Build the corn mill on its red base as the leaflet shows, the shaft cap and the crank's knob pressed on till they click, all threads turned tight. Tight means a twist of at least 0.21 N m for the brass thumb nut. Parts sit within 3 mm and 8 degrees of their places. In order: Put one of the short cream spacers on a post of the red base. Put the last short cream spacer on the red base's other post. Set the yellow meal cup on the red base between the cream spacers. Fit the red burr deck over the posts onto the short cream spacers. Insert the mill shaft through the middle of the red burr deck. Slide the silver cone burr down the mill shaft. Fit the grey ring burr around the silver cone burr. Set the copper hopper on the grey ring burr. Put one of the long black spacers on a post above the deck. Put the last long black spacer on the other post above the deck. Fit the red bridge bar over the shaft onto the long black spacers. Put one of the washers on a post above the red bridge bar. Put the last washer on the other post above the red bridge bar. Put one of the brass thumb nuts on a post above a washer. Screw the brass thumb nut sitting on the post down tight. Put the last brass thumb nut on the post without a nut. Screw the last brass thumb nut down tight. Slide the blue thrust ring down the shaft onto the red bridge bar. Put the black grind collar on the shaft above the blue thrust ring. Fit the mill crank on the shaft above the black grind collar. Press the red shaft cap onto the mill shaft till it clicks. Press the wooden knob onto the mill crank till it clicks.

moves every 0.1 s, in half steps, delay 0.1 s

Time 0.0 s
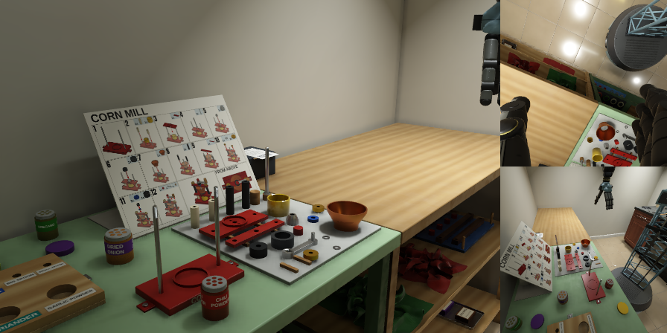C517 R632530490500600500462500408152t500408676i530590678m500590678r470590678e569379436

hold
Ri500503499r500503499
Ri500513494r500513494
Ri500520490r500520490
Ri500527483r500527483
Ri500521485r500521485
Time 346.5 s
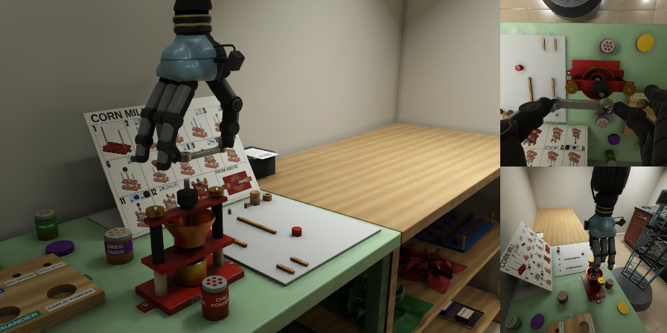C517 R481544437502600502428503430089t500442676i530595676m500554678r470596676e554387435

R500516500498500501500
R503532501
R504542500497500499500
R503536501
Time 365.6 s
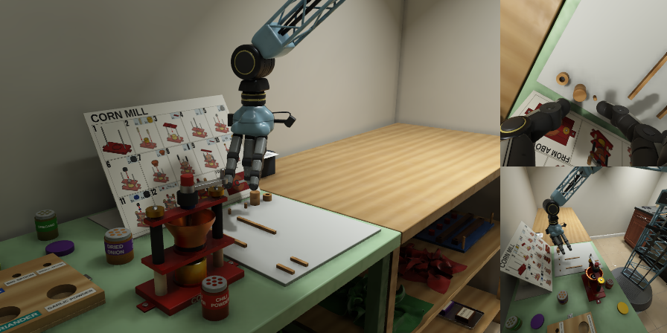C517 R503586525500600499477499403038t500469675i530625657m500529678r470624657e580448473

hold
hold
hold
hold
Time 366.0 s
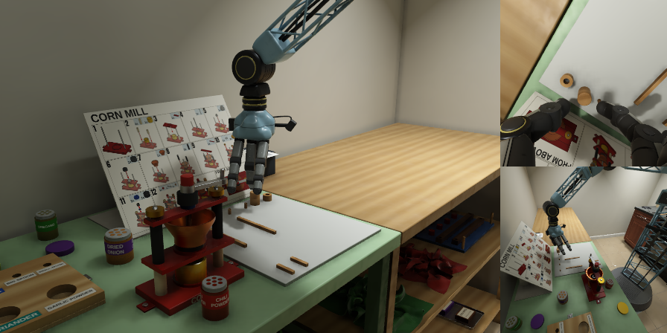C517 R504588526500600500479500402038t500469675i530625657m500529678r470624657e580451473

R499520498
R497538499
R499550498
R498540501
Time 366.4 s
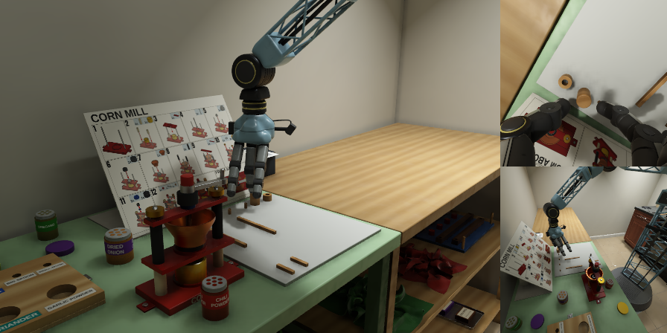C517 R503592526500600500479500402038t500469675i530625657m500529678r470624657e579454473

R501524497
R499508498
hold
hold
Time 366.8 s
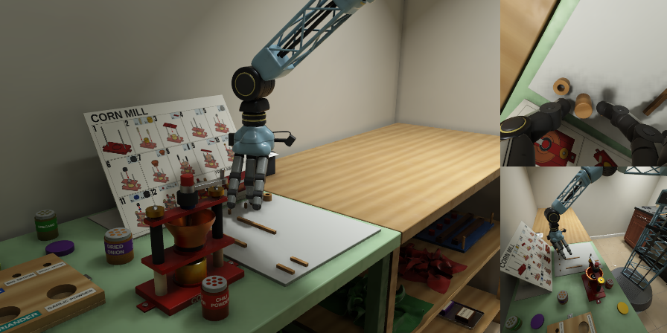C517 R503598526500600500479500402038t500469675i530625657m500529678r470624657e578458473

Rt500501500m500498500
Rt500504500m500495500
hold
Rt500504500m500495500
Rt500504501m500495500
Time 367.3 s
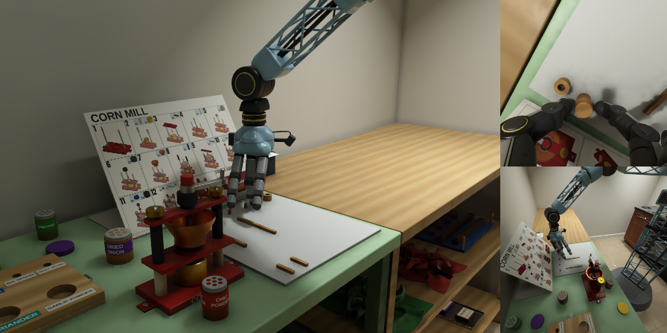C517 R503598526500600500479500402030t500472675i530625657m500525678r470624657e578458473

Rt500504501m500495500
Rt500504500m500495500
Rt500501500m500499500
Rt500508497i500497503m500487495r500497503
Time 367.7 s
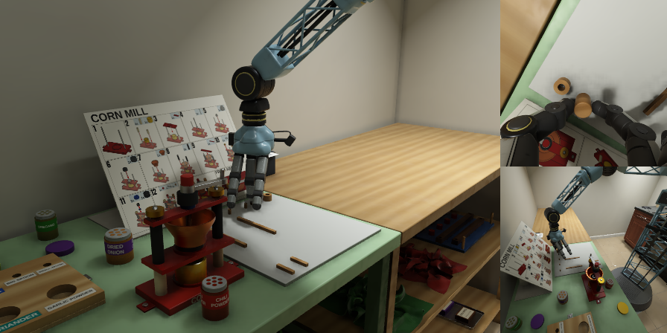C517 R503598526500600500479500402023t500475676i530625657m500521679r470624657e578458473

Rt500517493i500493506m500474488r500494505
R500496500t500524490i500493506m500465483r500493506
R499482498i500492506m500467483r500492506
R498462494500498500500i500492506r500492506
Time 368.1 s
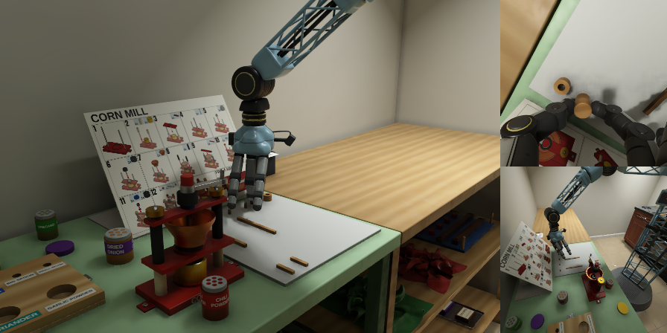C517 R503597526500600500479500402019t500477675i530618662m500519677r470618662e578458473

R496444478500494500500i500492506m500466484r500492506
R494436455498490501500i500492505r500492505
R490432433498484501500i500492505r500492505e518422496
R488432421500482500500i500492505m500466483r500492505e514420493
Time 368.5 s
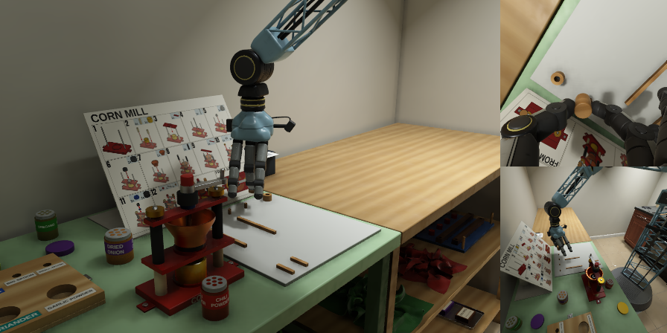C517 R502586520500600500484500401019t500477675i530608669m500519677r470608669e579448473

R485432414500480500500i500492505r500492505
R484432412497480499500i500493504r500492504
R484432412497480499500
R485432414497480499500
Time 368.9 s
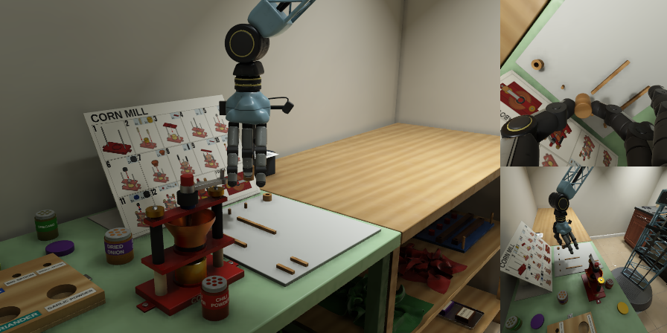C517 R499573503500600501498501400019t500477675i530599675m500519677r470598675e581431470

R485432414498480501500r500497501
R487432413497480499500e506434476
R486434411497480499500e504440477
R485436409497478499500e502444476
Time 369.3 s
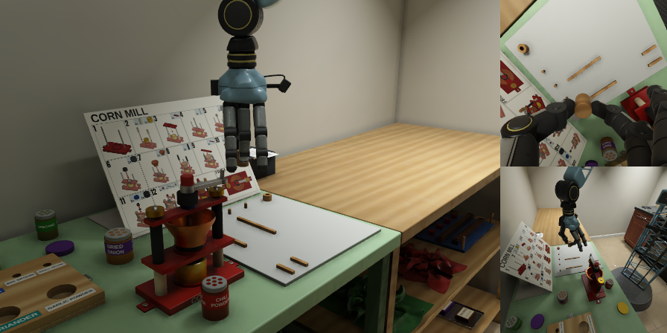C517 R497559486500600501512501401019t500477675i530598675m500519677r470595676e581415465

R483442408500478500500e497446474
R482446406500478500500
R483452402497478499500
R483456402497476499500
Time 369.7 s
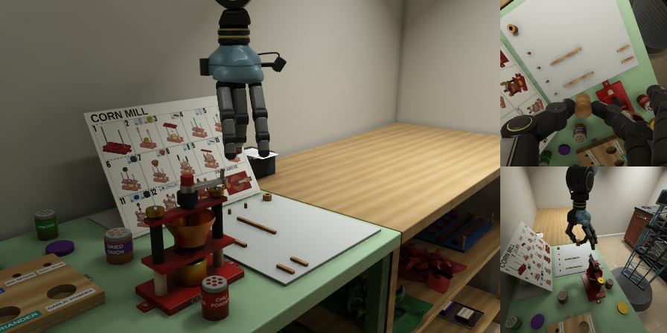C517 R493548467499600501527501404019t500477675i530598675m500519677r470595676e581404460

R483464404497478499500
R485470414498480501500
R490488433498484501500e487488488
R494504455499488498500e488502496
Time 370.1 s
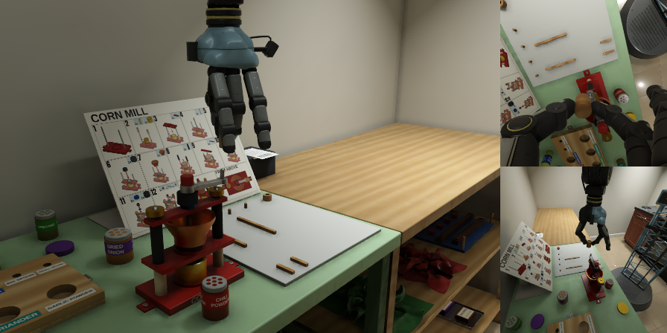C517 R490541449499600500541501409019t500477675i530598675m500519677r470595676e577395453

R496510478e490508502
hold
R500500500
hold
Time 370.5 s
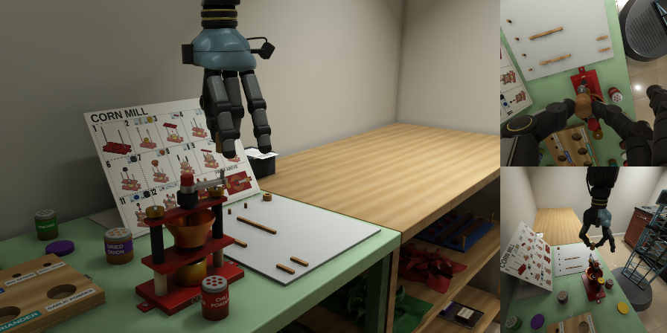C517 R489542445500600500544500410019t500477675i530598675m500519677r470595676e575396453

hold
hold
R502516499499500503500
R502532499497500503500
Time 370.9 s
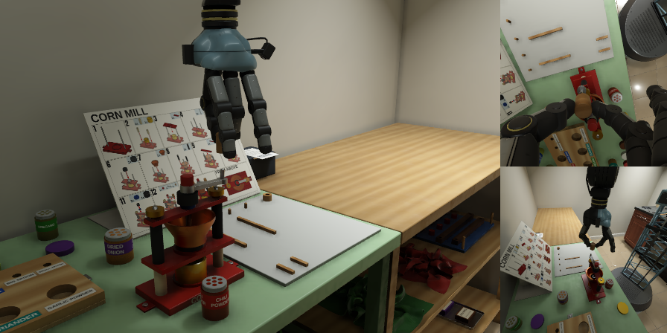C517 R489542445500600500544500410019t500477675i530598675m500519677r470595676e575396453

R504542499495500504500
R502538499
R502528499
R500518500
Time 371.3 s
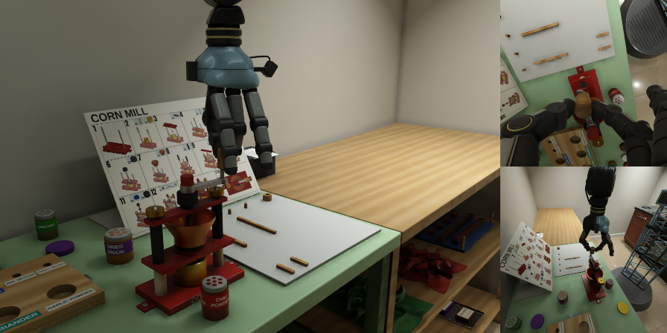C517 R490550445498600498544499410019t500477675i530598675m500519677r470595676e575400456

R500510500498500501500
hold
hold
hold
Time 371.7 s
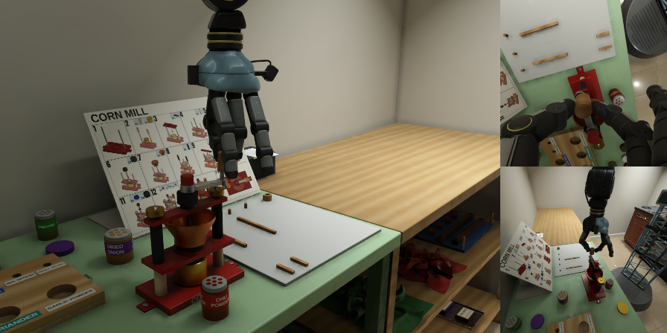C517 R490551445498600497544498410019t500477675i530598675m500519677r470595676e574402456

R499494496
R499482498
R499472498
R500468500
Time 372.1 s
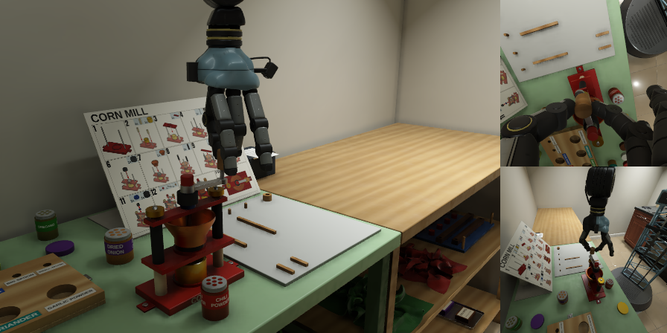C517 R490549445498600497544498410019t500477675i530598675m500519677r470595676e575401456

R502468499
R503470501e514486497
R500480500e510492498
Re504498499
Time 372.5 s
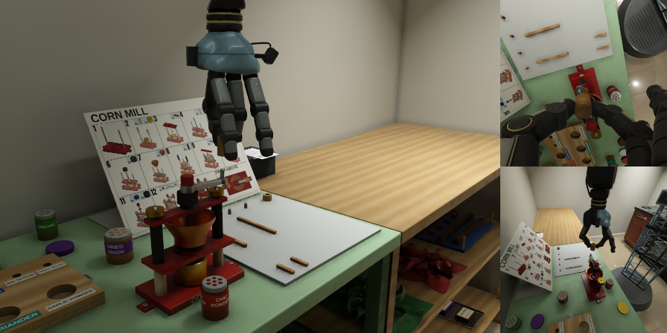C517 R490543445498600497544498410019t500477675i530598675m500519677r470595676e577397455

hold
hold
hold
R499516503
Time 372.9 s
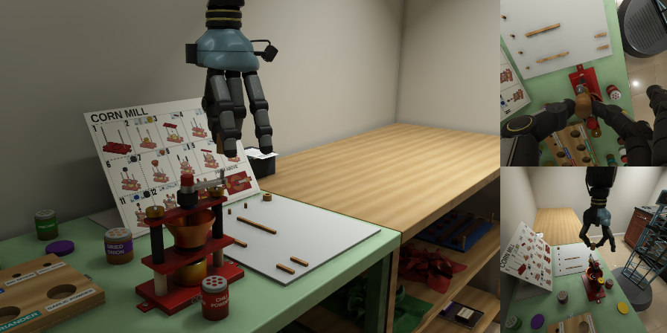C517 R490542445498600497544498410019t500477675i530598675m500519677r470595676e578397454

R494532507
R492542507499500498500
R491538505
R497528503
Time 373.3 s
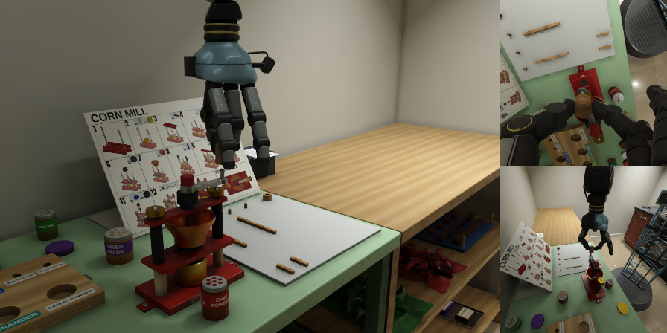C517 R489548446499600496544497410019t500477675i530598675m500519677r470595676e575400456

R500518500e497516510
R499508498e503510507
Re501504504
R500500500
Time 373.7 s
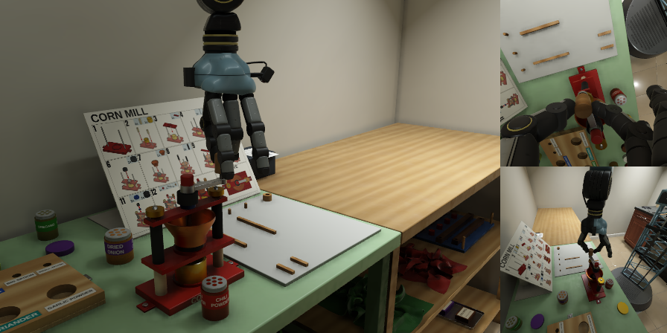C517 R489552446499600496544497410019t500477675i530598675m500519677r470595676e574404457

hold
hold
R501510497500504500500t500531485m500453471r500501500
R500518496500506500500t500533483m500450468
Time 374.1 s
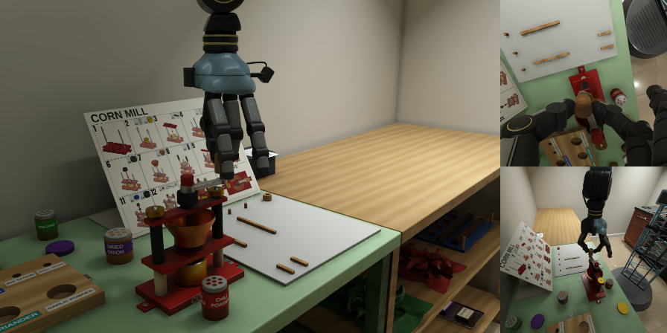C517 R489552446499600497544498410019t500477675i530598675m500519677r470595676e574404457

R500524496t500534483i500499500m500450467r500499500
R500524500r500499500
R502524499i500499500
R501528497i500498501
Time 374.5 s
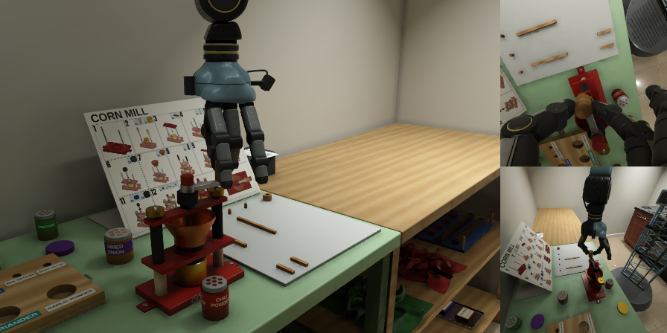C517 R489555446498600497542498409018t500478675i530597675m500519677r470594676e572405458

R499534498t500534483m500450468
R499534498
R499534498
hold
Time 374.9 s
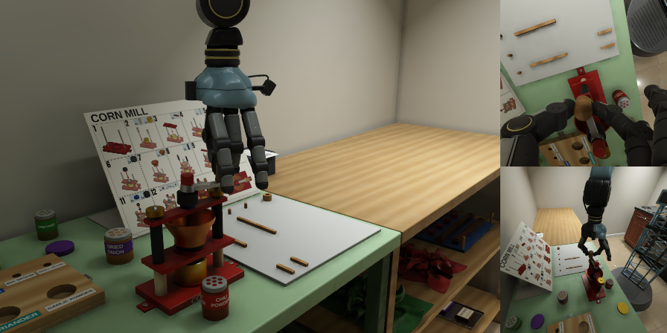C517 R489558446498600497542498409018t500478675i530595676m500519676r470595676e571407458

hold
hold
R500510500500500500500
R500506500
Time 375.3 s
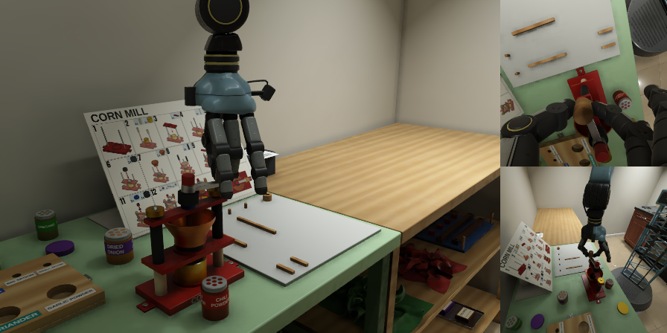C517 R489560446498600497542498409017t500478674i530595676m500518676r470595676e570408458

R500498500
R500488500
R500478500
R502474499
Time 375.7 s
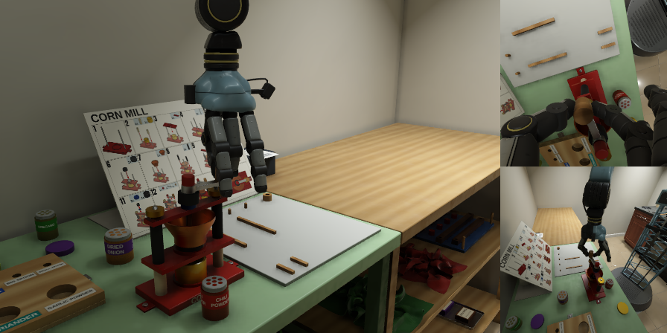C517 R489558446498600496541497409017t500478674i530595676m500518676r470595676e571407458

R502482499
hold
hold
R501504502502500499500
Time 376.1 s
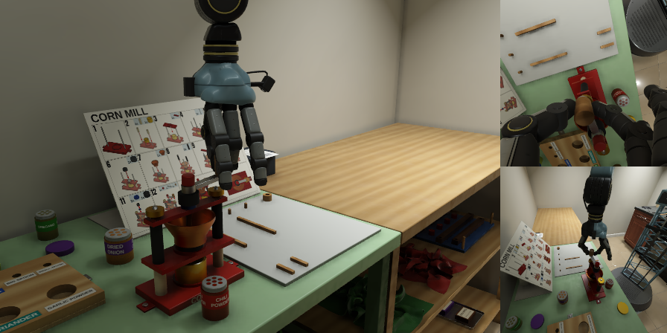C517 R489556445498600497542498409017t500479674i530595676m500519677r470595676e571405457

R500510500504500499500
R499512498504500499500
R499512496504500499500
R499508498504500499500
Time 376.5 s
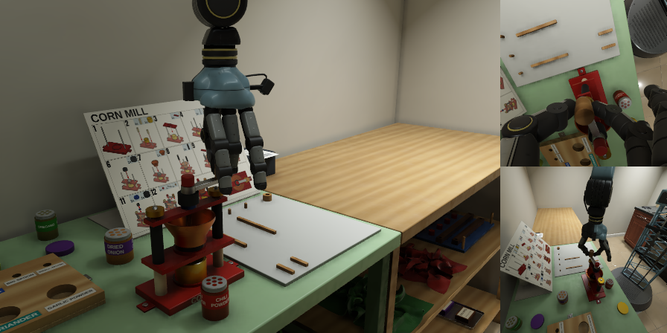C517 R488558445499600499541499409017t500479674i530595676m500519677r470595676e569405456

hold
hold
hold
Rt500517493m500472487
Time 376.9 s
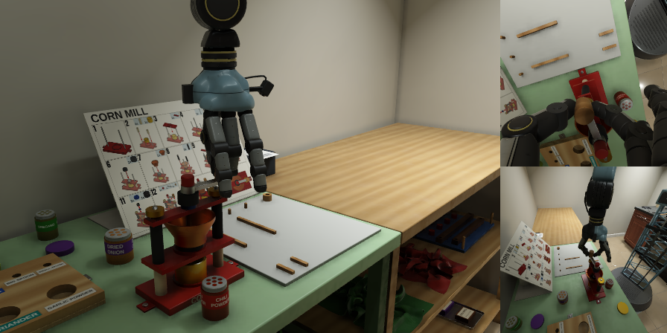C517 R488558445500600500541500409017t500479674i530595676m500519677r470595676e567405455

Rt500499500m500499500
Rm500500501
Rm500501500
Rt500500499
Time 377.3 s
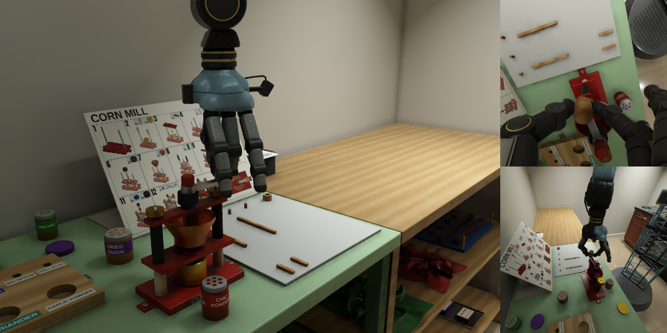C517 R488558445500600500541500409021t500476675i530595676m500520678r470595676e567405455

Rm500500499
Rt500496500i500502499m500504500r500502499
Rt500493501i500515491m500508500r500515492
Rt500492501i500518489m500508500r500520489
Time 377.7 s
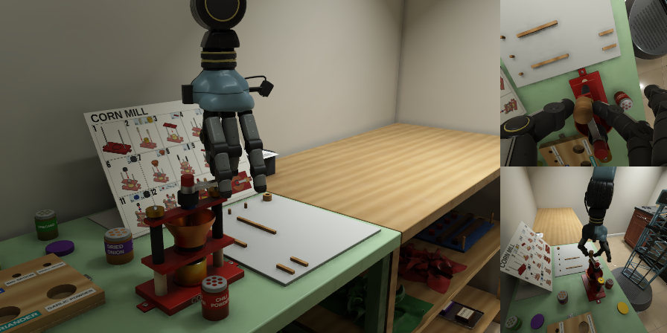C517 R488558445500600500541500409026t500474675i530596676m500523677r470596675e567405455

Rt500496501i500519488m500505501r500520488
Ri500516489r500515489
Rr500510492
Ri500506495r500506495
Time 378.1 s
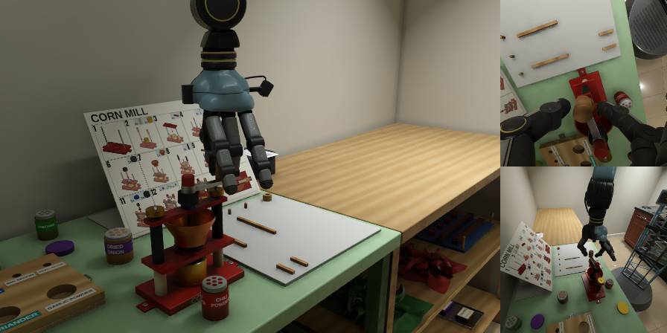C517 R488558445500600500541500409038t500469676i530620661m500530678r470619661e567405455

Ri500503497m500499500r500504497
R500488500
R500468500e519484499
R501450502i500501499
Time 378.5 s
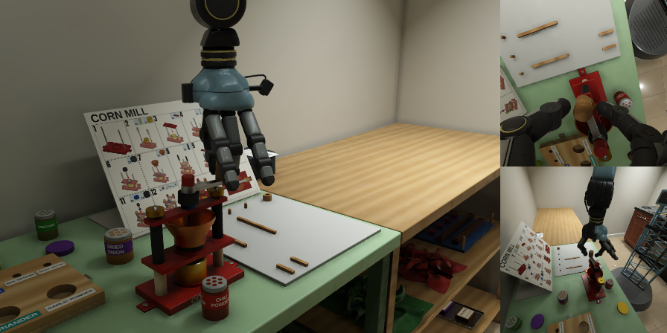C517 R488557445500600500541500409037t500469676i530624658m500529678r470625657e568405455

R503446503
R501460502
R500482500
hold
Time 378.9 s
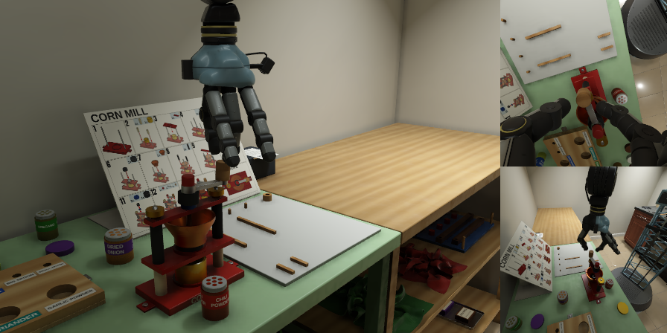C517 R489548446499600500542501409037t500469676i530624657m500529678r470625657e572399454

R500500500
hold
Rt500501500m500498500
Rt500505500m500495500
Rm500495500
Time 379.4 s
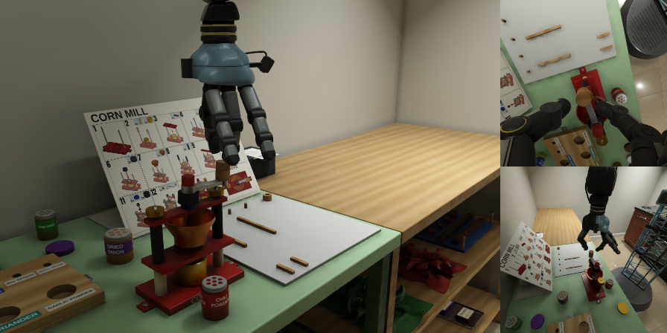C517 R489548445500600500541500409036t500469676i530624657m500528678r470625657e572399454

Rt500505500m500495500
Rt500505500m500495500
Rt500505500m500495500
Rt500504500m500495500
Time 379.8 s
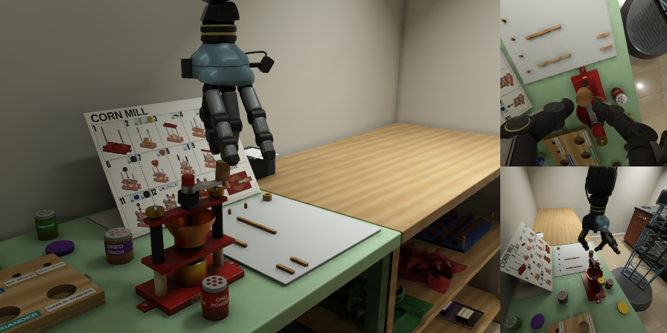C517 R489548446500600500541500409025t500474676i530624657m500522678r470625657e572399454

Rt500504500m500494500
Rt500504500m500495500
Rt500504500m500494500
Rt500504500m500494500
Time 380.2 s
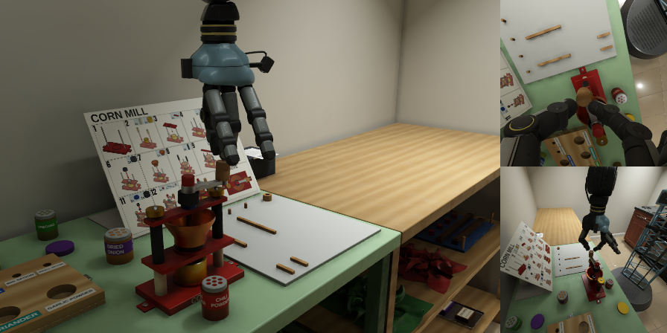C517 R489548446500600500541500409013t500479676i530624657m500516678r470625657e572399454

Rt500504500m500494499
Rt500504500m500494499
Rt500504500m500496500
Rt500504500
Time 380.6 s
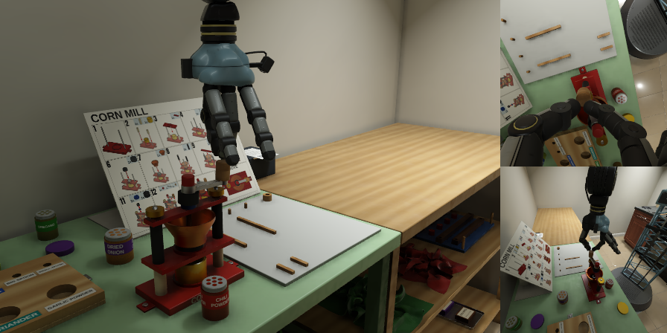C517 R489548446500600500541500409002t500484676i530624657m500509678r470625657e572399454

Rt500504500
R500502500t500505500
R501508502t500501500m500498499
R503516501t500503499i500496504m500494498r500497502
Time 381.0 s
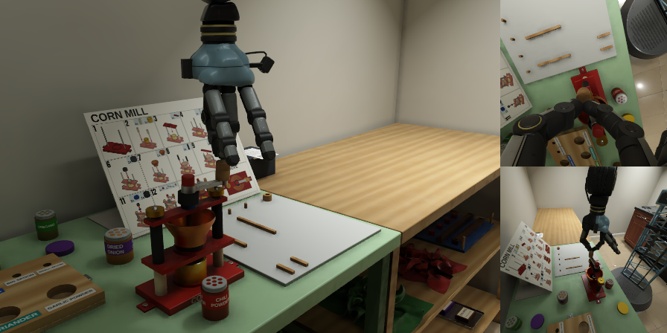C517 R489548446500600500541500409000t500488676i530624657m500508679r470625657e572399454

R503522501i500494505r500495504
R502522499i500493506r500495505
R500526500i500494505m500496499r500492506
R500532500t500503498i500494505r500492506
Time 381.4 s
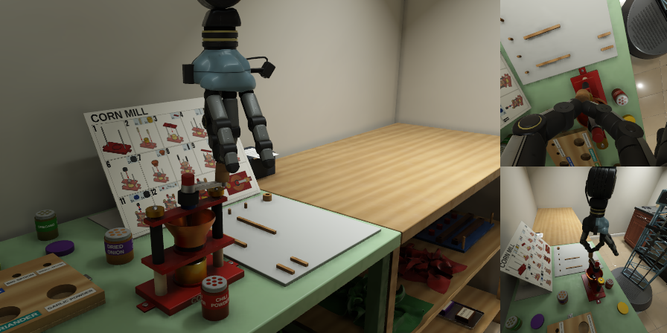C517 R489550446499600500542501409000t500487676i530618662m500505677r470619661e571400454

R500538500t500505498i500497502m500494499r500496503
R500542500t500506498i500501499m500493499r500501500
R500542500r500503498
hold
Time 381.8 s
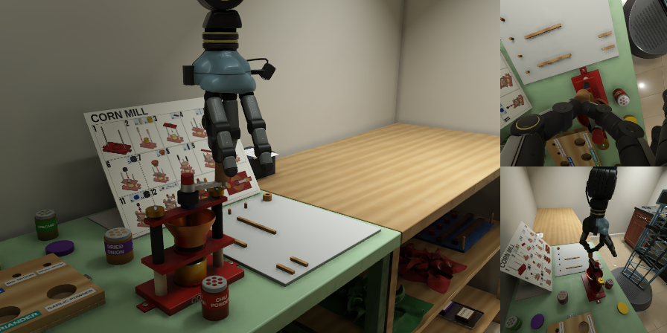C517 R489551446498600501541502409000t500485676i530615665m500504675r470616664e571400454

Rr500504497
hold
hold
R502530499
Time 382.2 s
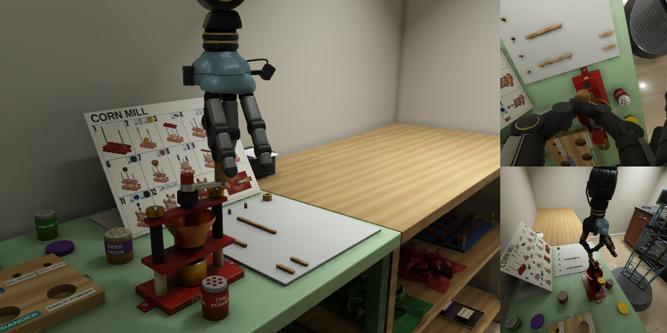C517 R489551446498600502541502409000t500485676i530617664m500503675r470618663e570400454

R502518499
R502508499
R502498499i500501499
R502490499e508502505
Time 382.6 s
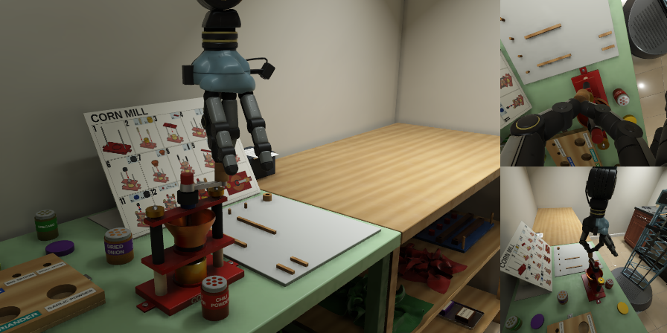C517 R489550446499600501541501409000t500485676i530617664m500503676r470619662e571400454

R500484500t500508497m500494498e510498503
R500486500t500508497i500499500m500492497r500501499
Rt500509497i500499501m500491496
Rt500509496i500499501m500490495r500501499
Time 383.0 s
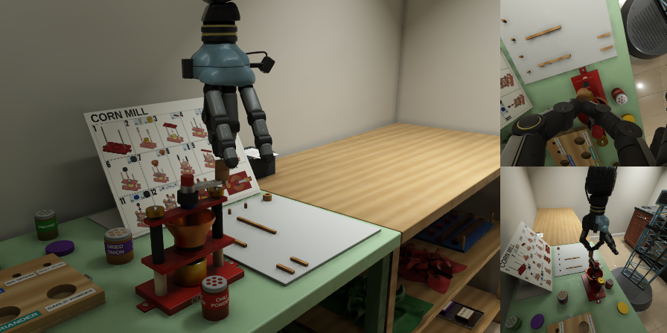C517 R489548446500600500541500409000t500486676i530617663m500505677r470618663e572399454

Rt500510496i500498501m500489495r500501499
R500500500t500509496i500498501r500503497
Rt500501498i500502498m500500498r500505496
Rt500488499i500507495m500517500r500509492
Rt500481500i500508494m500525501
